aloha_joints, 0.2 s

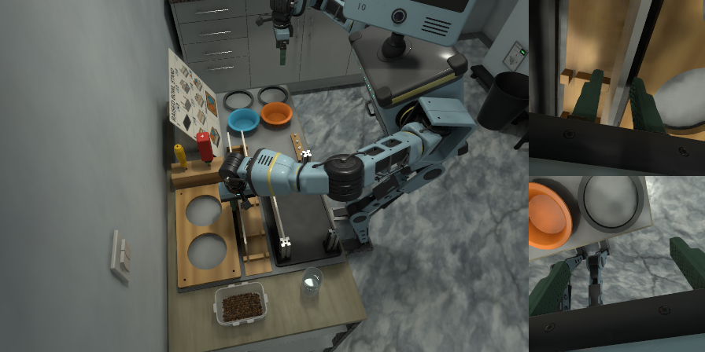R joints 126 67 -77 119 -77 106 -126, 415 -326 1054, 1 0 -100, 0 -100 0, 110. L joints 127 32 -116 64 107 -76 122, 637 287 900, 0 0 -100, 100 7 0, 31. Torso joints 406. Base. Camera 600 867 1858, -5 -59 -81, -99 11 -2
[2.211, 0.551, -2.022, 1.115, 1.870, -1.322, 2.137, 0.28, 2.195, 1.169, -1.352, 2.070, -1.337, 1.850, -2.201, 1.00, 0.406, 0.000, 0.000, 0.000]

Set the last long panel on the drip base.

[2.210, 0.551, -2.020, 1.113, 1.869, -1.323, 2.128, 0.00, 2.195, 1.168, -1.352, 2.070, -1.337, 1.850, -2.201, 1.00, 0.406, 0.000, 0.000, 0.000]
